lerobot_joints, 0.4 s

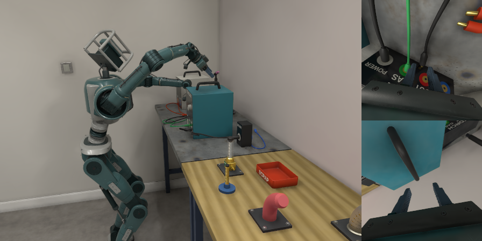R joints 135 17 -119 71 107 -57 64, 636 -76 1248, 69 14 -71, 10 95 29, 56. L joints 90 39 -95 67 86 -57 39, 674 254 943, 46 -14 -88, -10 97 -21, 29. Torso joints 378. Base. Camera 93 -1645 1487, 21 93 -30, 97 -23 -3
{"right_j1.pos": 135.4, "right_j2.pos": 17.2, "right_j3.pos": -119.2, "right_j4.pos": 71.5, "right_j5.pos": 107.1, "right_j6.pos": -56.8, "right_j7.pos": 64.2, "right_grip.pos": 51, "left_j1.pos": 89.9, "left_j2.pos": 38.5, "left_j3.pos": -95.5, "left_j4.pos": 66.6, "left_j5.pos": 86.0, "left_j6.pos": -56.6, "left_j7.pos": 38.9, "left_grip.pos": 27, "t1.pos": 377.9, "forward.pos": 0.0, "left.pos": 0.0, "turn_left.pos": 0.0}

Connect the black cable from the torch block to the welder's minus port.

{"right_j1.pos": 135.4, "right_j2.pos": 17.2, "right_j3.pos": -119.2, "right_j4.pos": 71.5, "right_j5.pos": 107.1, "right_j6.pos": -56.8, "right_j7.pos": 64.2, "right_grip.pos": 51, "left_j1.pos": 85.7, "left_j2.pos": 34.6, "left_j3.pos": -94.3, "left_j4.pos": 59.0, "left_j5.pos": 87.7, "left_j6.pos": -54.6, "left_j7.pos": 33.0, "left_grip.pos": 27, "t1.pos": 377.9, "forward.pos": 0.0, "left.pos": 0.0, "turn_left.pos": 0.0}
